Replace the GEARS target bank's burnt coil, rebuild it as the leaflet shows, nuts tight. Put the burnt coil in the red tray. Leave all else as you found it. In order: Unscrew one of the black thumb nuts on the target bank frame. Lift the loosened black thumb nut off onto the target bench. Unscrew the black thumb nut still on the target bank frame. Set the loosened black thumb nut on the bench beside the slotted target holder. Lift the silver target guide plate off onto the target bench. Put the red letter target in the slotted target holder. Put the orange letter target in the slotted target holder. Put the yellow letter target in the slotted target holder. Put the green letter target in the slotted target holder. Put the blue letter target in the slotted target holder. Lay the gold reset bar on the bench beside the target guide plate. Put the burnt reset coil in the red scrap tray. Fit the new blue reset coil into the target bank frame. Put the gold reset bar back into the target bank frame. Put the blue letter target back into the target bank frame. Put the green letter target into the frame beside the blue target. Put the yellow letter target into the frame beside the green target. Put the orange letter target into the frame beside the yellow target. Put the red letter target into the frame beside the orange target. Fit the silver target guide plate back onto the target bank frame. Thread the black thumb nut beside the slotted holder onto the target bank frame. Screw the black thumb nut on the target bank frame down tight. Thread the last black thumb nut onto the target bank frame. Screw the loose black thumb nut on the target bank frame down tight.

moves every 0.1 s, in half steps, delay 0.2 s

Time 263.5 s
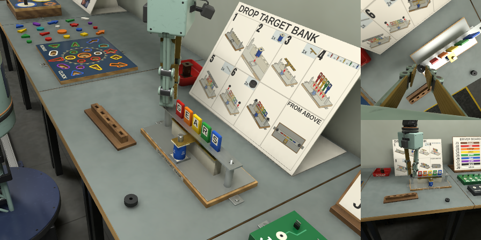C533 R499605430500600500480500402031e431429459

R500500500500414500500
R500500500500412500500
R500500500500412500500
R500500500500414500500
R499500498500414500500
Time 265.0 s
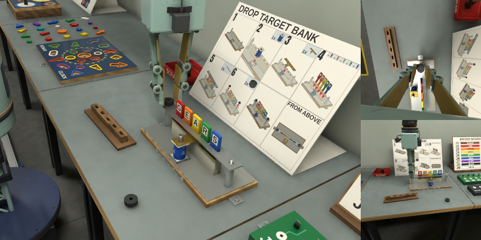C533 R499605429500600500591500542031e430429459

R500500500500414500500
R500500500500414500500
R500500500500414500500
R500500500500414500500
R500500500500414500500
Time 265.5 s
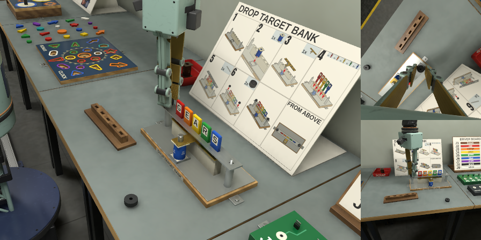C533 R499605429500600500535500594031e430429459

R500500500500414500500
R500500500500414500500
R500500500500414500500
R500500500500414500500
R500500500500414500500
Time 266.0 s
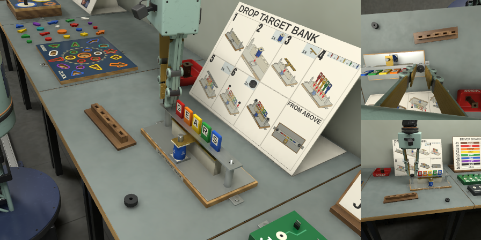C533 R499605429500600500459500591031e430429459

R500500500500414500500
R500500500500414500500
R500500500500414500500
R500500500500414500500
R500500500500414500500
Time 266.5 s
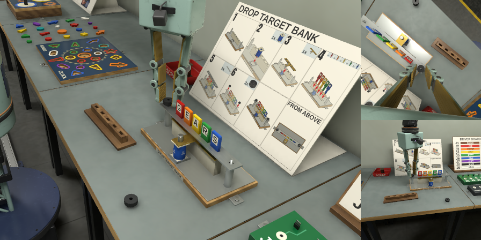C533 R499605429500600500407500537031e430429459

R500500500500414500500
R500500500500414500500
R500500500500414500500
R500500500500414500500
R500500500500418500500
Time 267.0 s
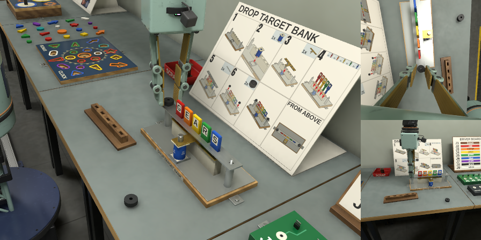C533 R499605429500600500408500461031e431429459

R500500500499446498500
R500500500500478500500
hold
R500500500500500500468
R500500500
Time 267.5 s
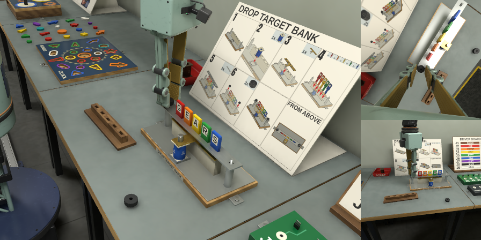C533 R499605429500600500443500418031e430429459

hold
hold
hold
hold
R501500502500536500500
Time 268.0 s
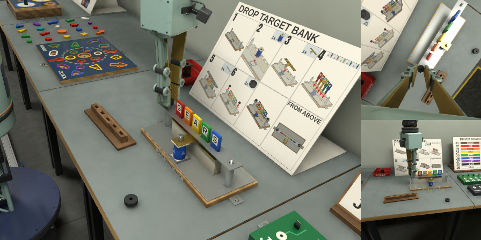C533 R499605429500600500443500418024e430429459

R501500502500570500500
R501500502500588500500
R500500500500588500500
R500500500500588500500
R500500500500586500500
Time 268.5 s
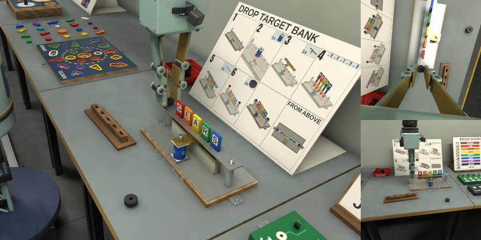C533 R499605429500600500412500453024e430429459

R501500502500586500500
R501500502500586500500
R501500502500586500500
R500500500500586500500
R500500500500586500500
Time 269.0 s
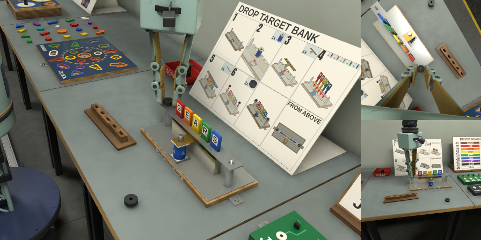C533 R499605429500600500404500528024e430429459

R500500500500586500500
R501498502500588500500
R501498502500586500500
R500498500500586500500
R500498500500586500500
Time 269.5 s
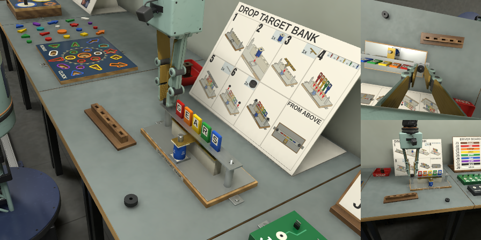C533 R499605429500600500451500587024e431429459

R500498500500588500500
R501498502500588500500
R501498502500586500500
R501498502500586500500
R500498500500586500500
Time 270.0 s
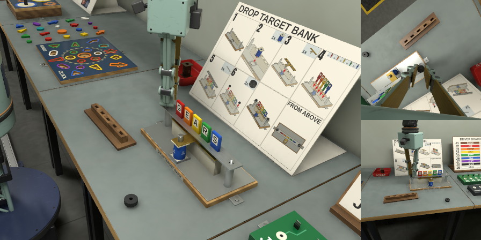C533 R499605429500600500526500596024e431429459

R501498502500586500500
R501498502500586500500
R501498502500586500500
R501498502500586500500
R501498502500586500500
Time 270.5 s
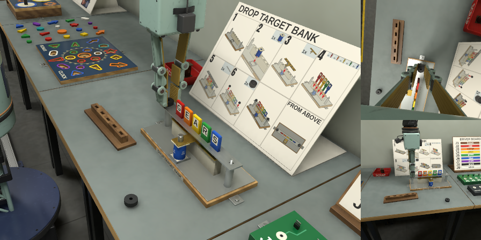C533 R499605429500600500586500551024e431429459

R501498502500588500500
R501498502500588500500
R501498502500586500500
R501498502500586500500
R501498502500586500500
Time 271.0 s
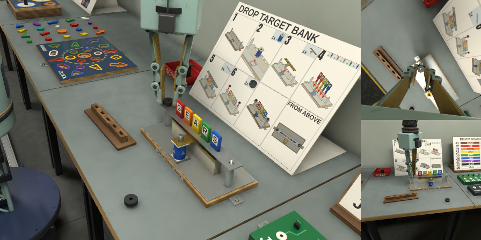C533 R499605429500600500597500475024e430429459

R501498502500586500500
R501498502500586500500
R501498502502586499500
R501498502502586499500
R501498502500586500500
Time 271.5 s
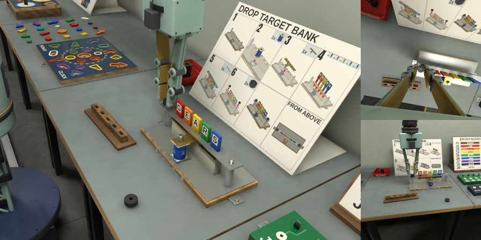C533 R499605429500600500552500415024e431429459

R501498502500588500500
R501498502500576500500
R501498502502544499500
R501498502502516499500
hold
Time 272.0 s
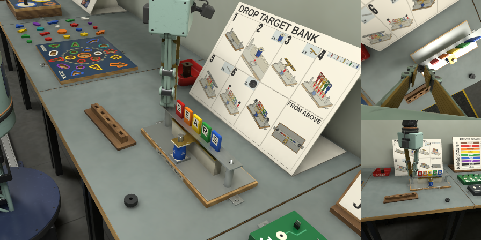C533 R499605429500600500483500401024e431429459

hold
R501498502500498500510
R501498502500498500507
hold
hold
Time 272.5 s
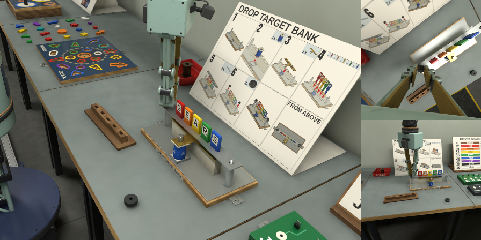C533 R499605429499600500480499402024e431429459

R500500500502490499500
R499500498502458499500
R499500498500428500500
R500500500500414500500
R501500502500412500500
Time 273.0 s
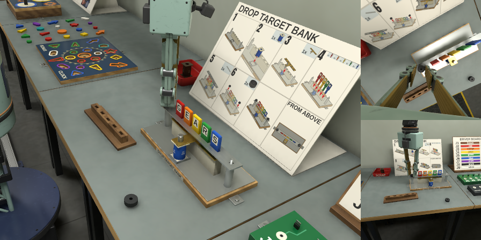C533 R499605429500600500499500400032e431429459

R500500500500414500500
R500500500500414500500
R500500500500412500500
R500500500500412500500
R500500500500412500500
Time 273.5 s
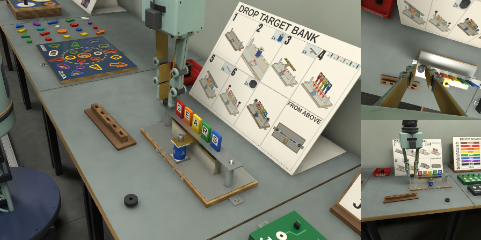C533 R499605429500600500570500428032e431429459

R500500500500414500500
R500500500500414500500
R500500500500414500500
R500500500500412500500
R500500500500412500500
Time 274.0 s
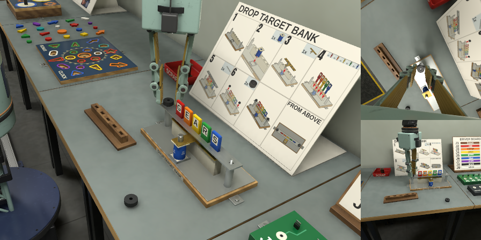C533 R499605429500600500600500498032e431429459

R500500500500414500500
R500500500500414500500
R500500500500414500500
R500500500500414500500
R500500500500414500500
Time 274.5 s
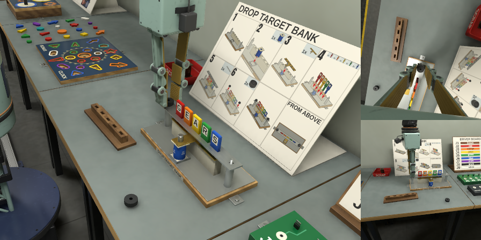C533 R499605429500600500572500570032e430429459

R500500500500412500500
R500500500500412500500
R500500500500412500500
R500500500500414500500
R500500500500424500500
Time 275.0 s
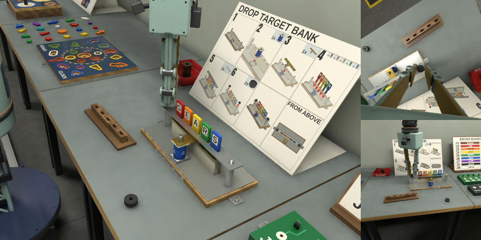C533 R499605429500600500501500600032e430429459

R500500500500456500500
R500500500500484500500
hold
R500500500500502500468
hold
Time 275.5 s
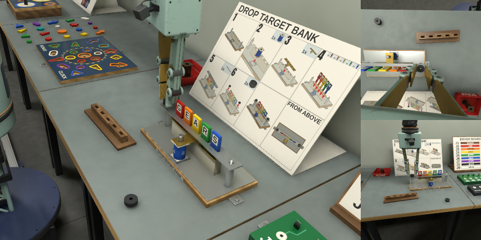C533 R499605429500600500459500591032e430429459

hold
hold
hold
hold
hold
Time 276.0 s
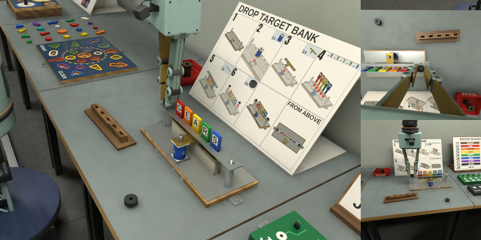C533 R499605429500600500460500591024e430429459

hold
R500500500500534500500
R500500500500568500500
R500500500500586500500
R498500501500588500500
R498500501500588500500
R499500502500588500500
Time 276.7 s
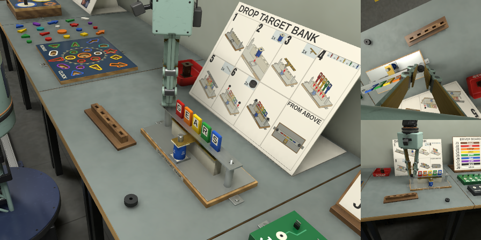C533 R499605429500600500505500600024e430429459

R499500502501586502500
R499500502501586502500
R499500502500586500500
R499500502500588500500
R499498502500588500500
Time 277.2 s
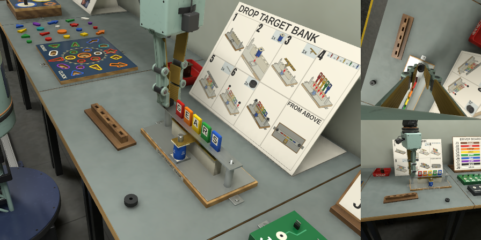C533 R499605429500600500574500567024e431429459

R501498502502586501500
R501498502502586499500
R501498502502588499500
R501498502500588500500
R501498502500588500500
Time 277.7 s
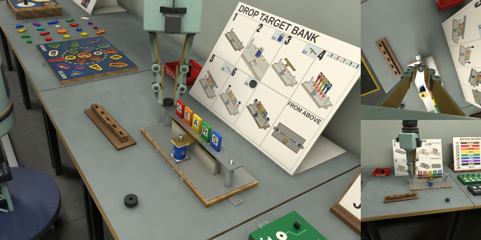C533 R499605429500600500600500496024e431429459

R501500502500588500500
R500500500499590498500
R500500500499590498500
R500500500500590500500
R500500500502592501500
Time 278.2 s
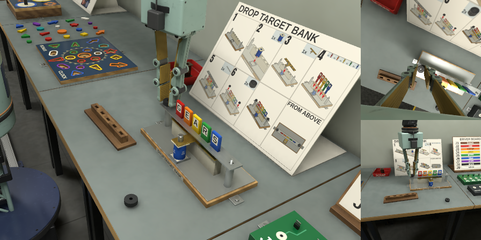C533 R499605429500600500569500427025e431429459

R498500501500590500500
R498500501499588498500
R501500502499584498500
R500500500502556501500
hold
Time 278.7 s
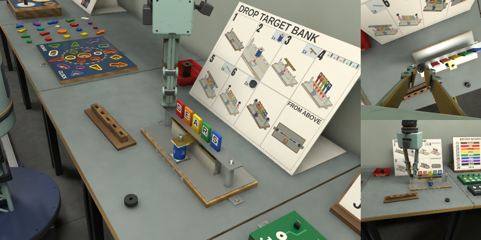C533 R499605429501600499498499400025e430429459

hold
hold
R501500502500502500510
R501500502500502500509
hold
hold
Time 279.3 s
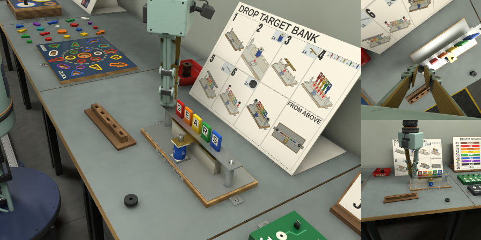C533 R499605429500600500481500402024e430429459

hold
hold
R500490500
R500474500
R498456492500492500507
R494450479500480500500
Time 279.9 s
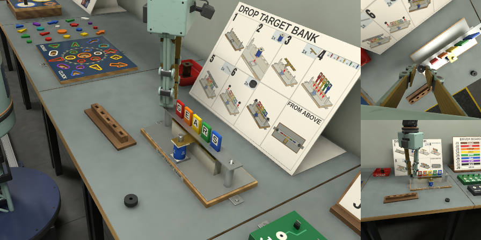C533 R499605429500600500481500402033e430429459

R492458467500462500500
R491472459500444500500
R491488457501434502500
R488498455499430502500
R490502459498428501500
